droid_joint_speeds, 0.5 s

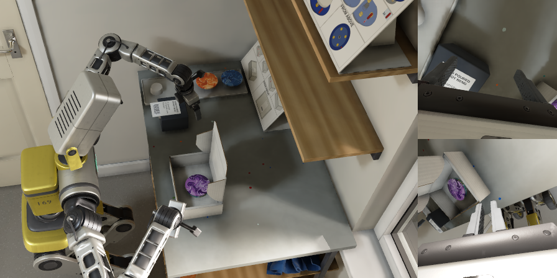R joints 125 81 -105 131 -69 73 -100, 350 -221 940, 26 41 -87, -42 -77 -49, 14. L joints 122 51 -117 97 -81 80 -119, 496 280 907, 19 7 -98, 32 -95 0, 108. Torso joints 273. Base. Camera 197 -1030 2433, 17 59 -79, 97 -23 4

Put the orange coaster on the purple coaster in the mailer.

[0.00, 0.00, 0.00, 0.00, 0.00, 0.00, 0.00, 0.87, -0.20, -0.02, -0.02, -0.99, 0.04, -0.08, -0.79, 0.02, -0.002, 0.000, 0.000, 0.000]
